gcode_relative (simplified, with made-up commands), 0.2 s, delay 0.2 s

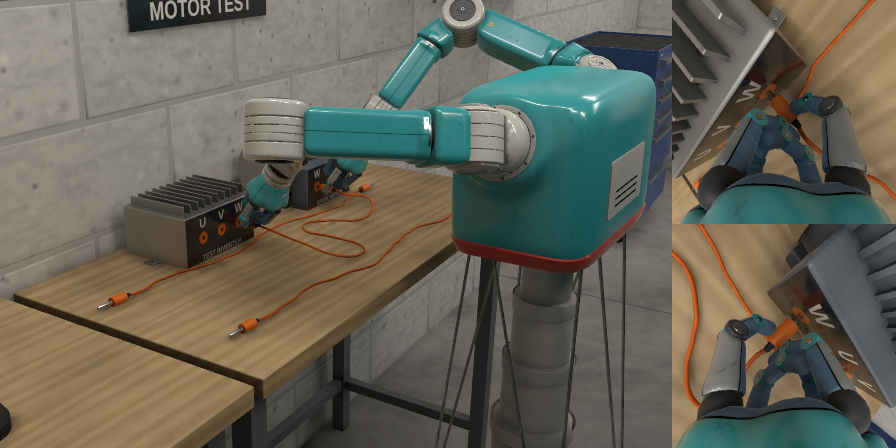R 541 -33 48, 52 11 -85, 19 -98 -1, 11, tips 0 -21 120, -12 0 96, 0 4 115, 17 0 76. L 521 268 54, 55 -3 -84, -3 -100 1, 11, tips 0 17 119, -12 0 97, 0 -7 117, 17 0 76. Base. Camera -494 1421 600, 54 -77 -34, -82 -58 1

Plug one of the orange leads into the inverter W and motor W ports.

T1 G91 G1 X0.5 Y0.0 Z0.0 A0.0 B0.0 C0.0 S0.0
T2 G91 G1 X0.0 Y0.0 Z0.0 A0.0 B0.0 C0.0 S0.0
